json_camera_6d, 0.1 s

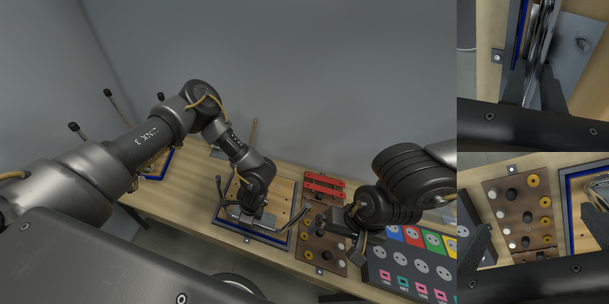R 287 231 492, 0 65 76, -95 -25 21, 110. L 70 257 684, 0 65 76, 34 -72 61, 18. Base. Camera 753, 0 -65 -76
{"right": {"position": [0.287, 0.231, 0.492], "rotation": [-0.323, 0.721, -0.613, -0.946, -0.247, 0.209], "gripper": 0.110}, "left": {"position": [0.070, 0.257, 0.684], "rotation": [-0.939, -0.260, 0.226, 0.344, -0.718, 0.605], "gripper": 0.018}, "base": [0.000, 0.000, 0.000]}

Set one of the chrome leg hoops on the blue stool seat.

{"right": {"position": [0.286, 0.231, 0.492], "rotation": [-0.323, 0.721, -0.613, -0.946, -0.246, 0.209], "gripper": 0.110}, "left": {"position": [0.071, 0.257, 0.685], "rotation": [-0.939, -0.259, 0.226, 0.344, -0.718, 0.606], "gripper": 0.029}, "base": [0.000, 0.000, -0.001]}
